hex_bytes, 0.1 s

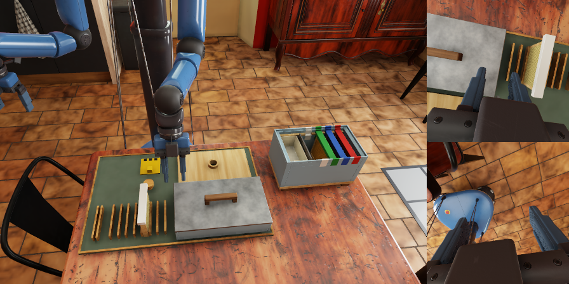R -666 641 802, 0 100 0, -100 0 8, 94. L -95 670 532, 5 91 -42, -99 0 -12, 38. Base. Camera 843, 2 70 71, 100 -2 0

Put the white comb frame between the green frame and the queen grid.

800800800800800800000821916850800800800999800800800
